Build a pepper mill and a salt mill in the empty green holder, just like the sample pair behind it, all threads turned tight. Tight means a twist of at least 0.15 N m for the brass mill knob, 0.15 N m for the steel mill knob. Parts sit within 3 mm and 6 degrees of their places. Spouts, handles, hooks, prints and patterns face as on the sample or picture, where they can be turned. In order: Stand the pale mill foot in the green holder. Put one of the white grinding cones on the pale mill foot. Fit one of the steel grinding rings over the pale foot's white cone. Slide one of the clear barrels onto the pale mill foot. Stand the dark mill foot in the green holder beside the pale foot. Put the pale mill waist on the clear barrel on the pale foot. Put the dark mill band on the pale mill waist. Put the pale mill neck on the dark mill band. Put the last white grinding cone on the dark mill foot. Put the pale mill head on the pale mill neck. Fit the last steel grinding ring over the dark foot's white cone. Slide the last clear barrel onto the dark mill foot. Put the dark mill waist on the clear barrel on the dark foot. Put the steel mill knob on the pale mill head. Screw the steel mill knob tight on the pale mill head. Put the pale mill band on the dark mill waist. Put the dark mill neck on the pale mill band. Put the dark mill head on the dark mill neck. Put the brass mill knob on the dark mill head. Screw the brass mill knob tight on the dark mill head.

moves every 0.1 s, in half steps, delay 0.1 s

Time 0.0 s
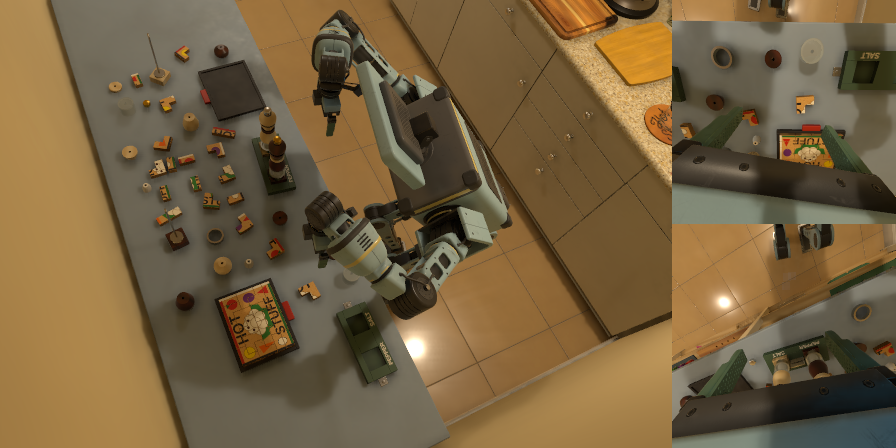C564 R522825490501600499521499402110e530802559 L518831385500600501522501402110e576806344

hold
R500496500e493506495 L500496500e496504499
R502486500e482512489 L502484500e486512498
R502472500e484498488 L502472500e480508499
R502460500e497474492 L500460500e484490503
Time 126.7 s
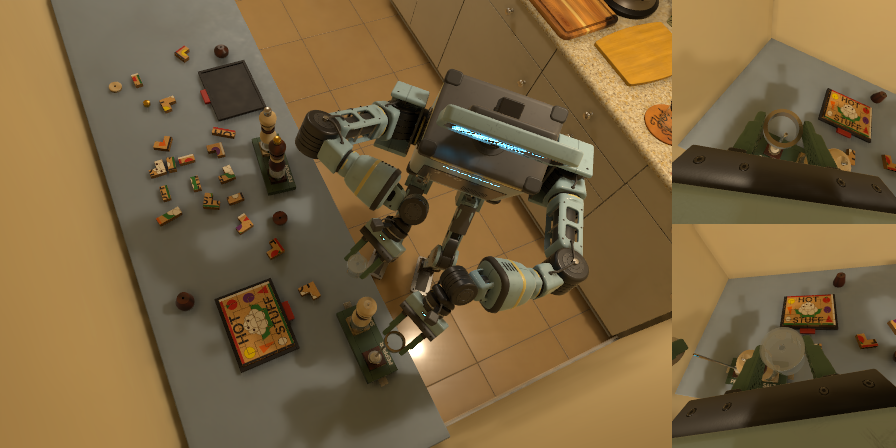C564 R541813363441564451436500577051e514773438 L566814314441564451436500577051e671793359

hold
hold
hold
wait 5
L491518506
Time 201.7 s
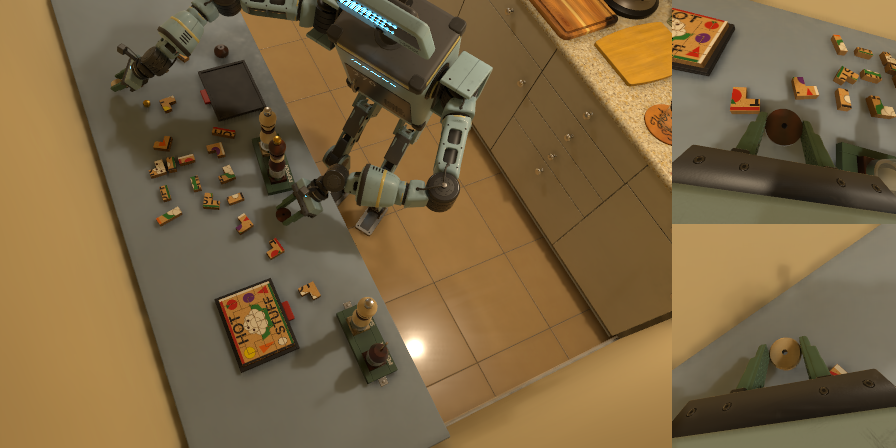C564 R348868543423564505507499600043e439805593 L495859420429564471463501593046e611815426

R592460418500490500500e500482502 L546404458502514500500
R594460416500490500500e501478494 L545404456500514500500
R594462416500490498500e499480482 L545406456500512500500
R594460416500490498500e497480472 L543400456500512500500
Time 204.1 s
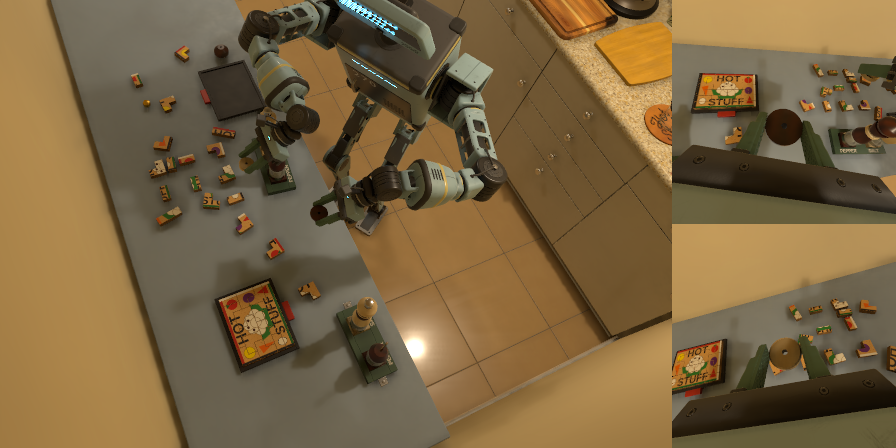C564 R468816437429564470461500592043e474778522 L517812399424564488484500599046e630796426

R509496490500498500500
R509496492
R509496492
R509496492
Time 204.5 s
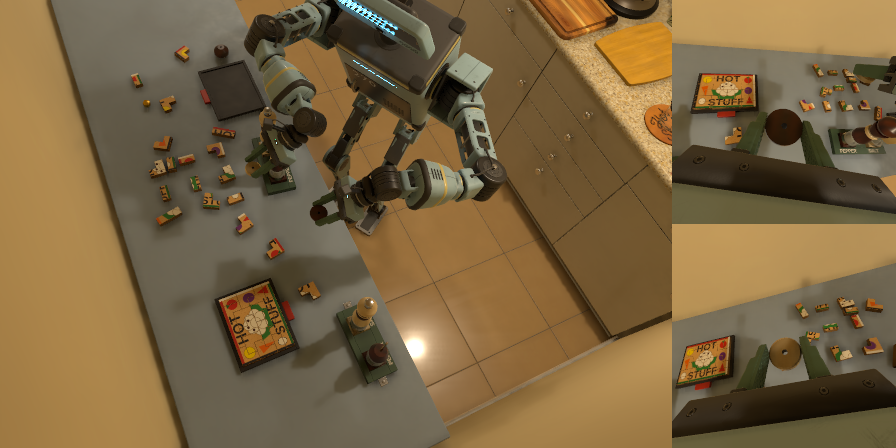C564 R470815434430564469460500592043e476778520 L517812399425564488484500599046e630796426

R505498495500498500500
hold
hold
hold
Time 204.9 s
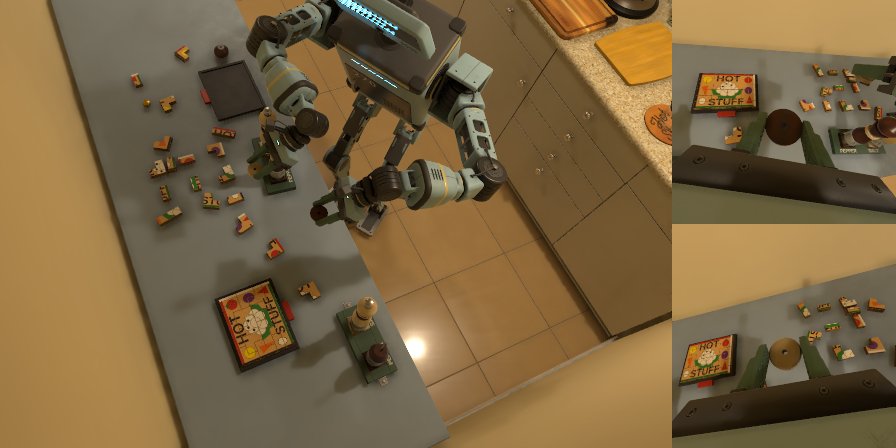C564 R471814433430564469459500591043e476778520 L517812399425564488484500599046e630796426

hold
B505503507
B514509520
B525517535
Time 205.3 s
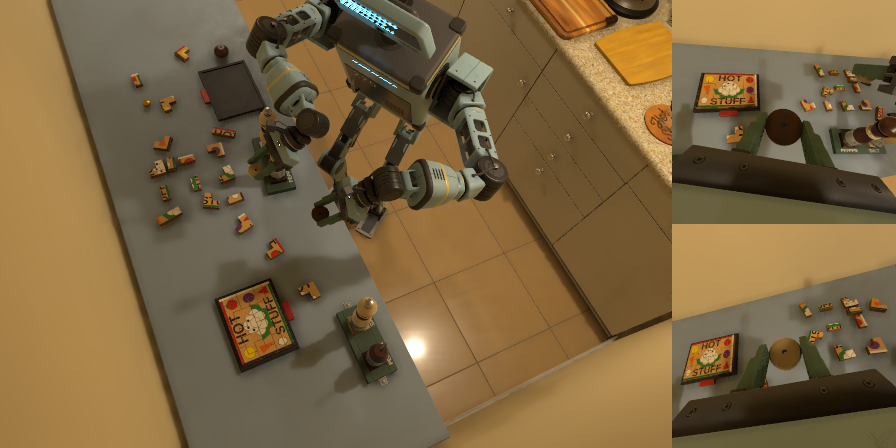C564 R474814429431564466457501590043e477778514 L520812396425564485482501598046e633796424

R502504489 B534524548
B541529558
B545532565
B548535570
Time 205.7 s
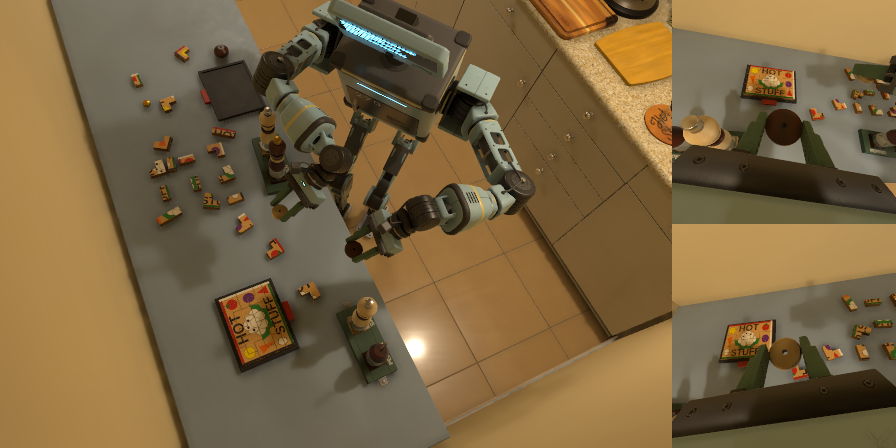C564 R498815390437564456443500582043e486778476 L549813366428564473465500594046e655796414

B550536573
B549536572
B546534566
B541530559
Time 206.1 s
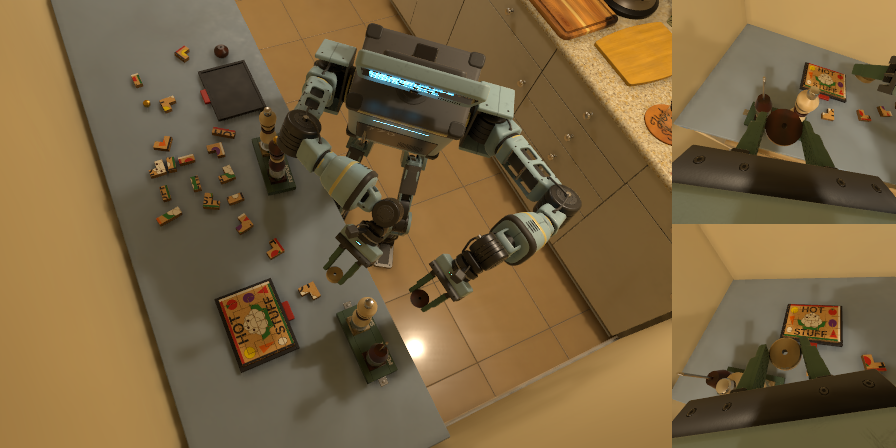C564 R537815349448564444426500568043e508778431 L593813336436564459446500584046e686796406

B534524550
B526518539
B517512525
B507505511
